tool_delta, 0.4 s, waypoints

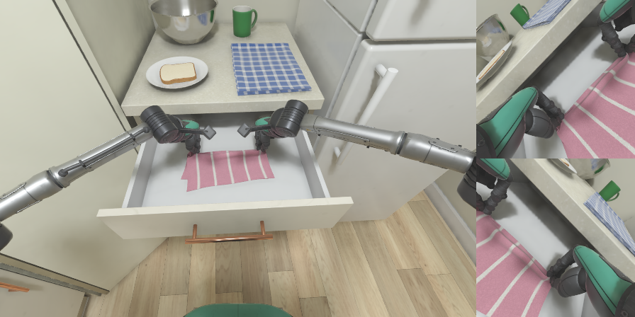R 75 503 458, 0 100 -1, -26 1 97, 0, tips 14 41 122, 25 48 125, 5 53 124, -10 43 56, -22 42 51. L -135 503 446, 0 100 0, -16 0 -99, 0, tips 16 -44 121, 24 -47 125, 5 -48 123, -10 -43 56, -22 -42 51. Base. Head 0 44. Camera 498, 0 77 63, 100 0 0

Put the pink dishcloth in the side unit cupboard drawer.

R495525517500500500500t504514494i496489495m500494497r500500499l501500500 L494475517500500500501t504472483i493518490m499514491r499500500l500500500 E500501
